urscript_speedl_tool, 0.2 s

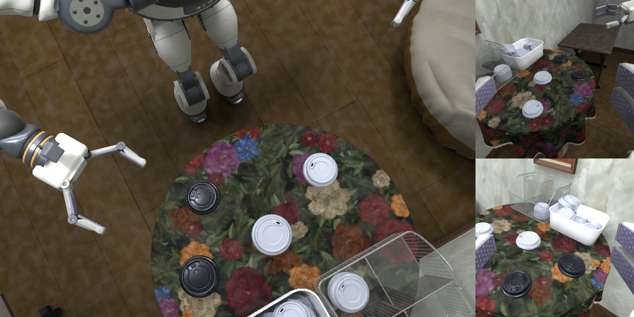R -202 721 74, 86 21 -47, -45 -12 -88, 120. L 199 650 389, -48 22 -85, -86 4 50, 120. Camera 1663, -1 98 19, 100 1 0

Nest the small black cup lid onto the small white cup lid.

speedl(in_tool([0.000, 0.000, 0.000, 0.00, 0.00, 0.00]), a=5) # right
rq_move(0) # right
speedl(in_tool([0.000, 0.000, 0.000, 0.00, 0.00, 0.00]), a=5) # left
rq_move(0) # left
